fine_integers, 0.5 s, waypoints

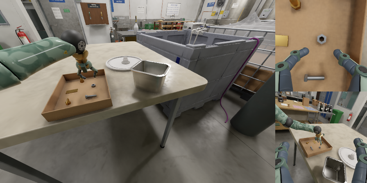R 398 -52 424, -18 98 -9, 93 20 32, 83, tips 0 -49 96, 0 49 97. L 380 411 73, 28 28 -92, 72 -70 1, 33, tips 0 22 97, 0 -21 97. Camera 109 37 292, 72 34 -60, 42 -91 0
39791,-5196,42385,-9328,-15764,-12652,8320,0,-4950,9645,0,4898,9687,38022,41101,7266,-27045,-11445,-5593,3271,0,2221,9651,0,-2140,9693

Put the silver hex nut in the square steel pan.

39807,-5200,42385,-9318,-15766,-12664,8320,0,-4950,9645,0,4898,9687,39364,42346,1633,-27208,-11102,-5703,3286,0,2240,9654,0,-2227,9687
